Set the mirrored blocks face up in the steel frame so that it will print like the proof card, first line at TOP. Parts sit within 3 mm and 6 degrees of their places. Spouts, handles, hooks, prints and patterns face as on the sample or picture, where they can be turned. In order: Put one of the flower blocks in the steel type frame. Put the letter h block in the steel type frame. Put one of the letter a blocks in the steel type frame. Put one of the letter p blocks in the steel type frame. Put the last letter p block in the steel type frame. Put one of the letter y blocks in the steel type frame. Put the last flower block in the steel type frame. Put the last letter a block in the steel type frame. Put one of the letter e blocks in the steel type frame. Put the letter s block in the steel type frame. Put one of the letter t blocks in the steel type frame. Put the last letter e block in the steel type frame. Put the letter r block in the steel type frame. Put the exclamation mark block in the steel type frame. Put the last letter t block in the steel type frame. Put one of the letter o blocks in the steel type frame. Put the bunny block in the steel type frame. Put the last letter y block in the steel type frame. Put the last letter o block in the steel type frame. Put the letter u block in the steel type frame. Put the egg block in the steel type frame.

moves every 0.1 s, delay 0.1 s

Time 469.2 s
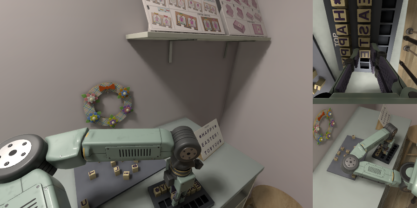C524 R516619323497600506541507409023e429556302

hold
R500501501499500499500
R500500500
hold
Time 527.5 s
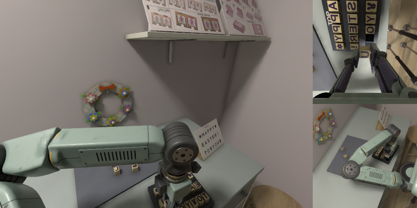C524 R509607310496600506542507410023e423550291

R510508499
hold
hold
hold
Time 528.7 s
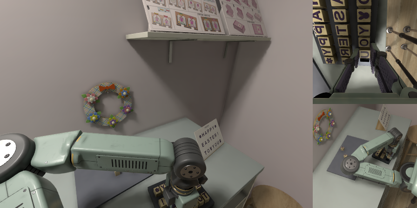C524 R516619310497600506541507409023e427552298

R499504502495500497500
hold
hold
R500500500500500500510
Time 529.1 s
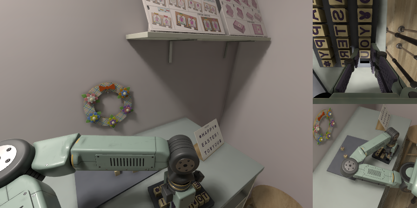C524 R515620311500600500541500409023e426556298

R500500500500500500507
hold
hold
R500499500
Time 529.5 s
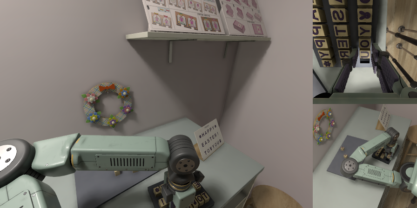C524 R515620311500600500541500409031e426556298

R500490500
R497481503500497500500
R487478515500486500500
R476479527500473500500
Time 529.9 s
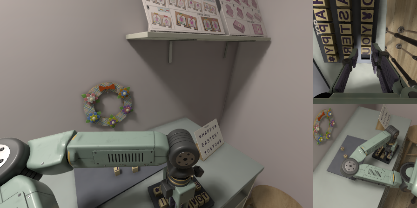C524 R514614312500600500545500411031e425554297

R468484535500465500500
R465490538500462500500e488502483
R464495540500461501500e489511491
R464498541500460501500e493505492
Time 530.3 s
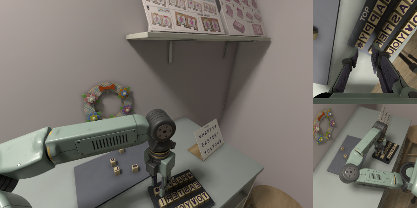C524 R500608327500600500584500446031e420552288

R464501540500460501500
R465503540501461500500
R467506538501463500500
R469509534501466501500
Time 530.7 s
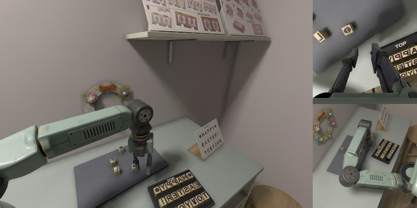C524 R484608345501600499600499503031e417552285

R478512525501475501500
R487513516500485501500
R494508508500493501500
hold
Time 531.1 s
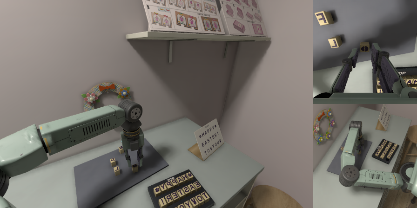C524 R476613354500600499594500535031e418552285

R501500500501500500500
hold
R500502500
R500507499
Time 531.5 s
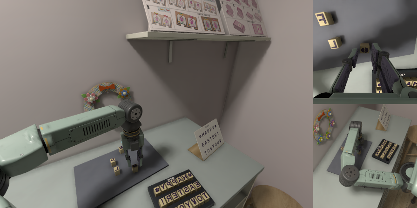C524 R476613355500600500593500536031e418552285

R501512499
R501513500
R500512501
R500507500
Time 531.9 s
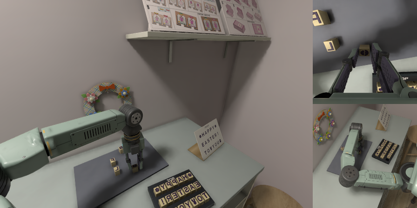C524 R476618355500600500593500536031e418553286

R500503499500501500469
hold
hold
hold
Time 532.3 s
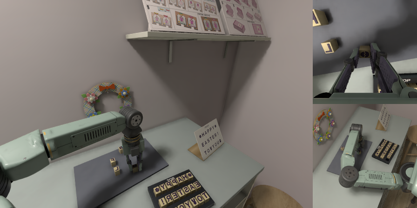C524 R476619355500600500594500535024e417554286

hold
hold
R500498501
R500491501
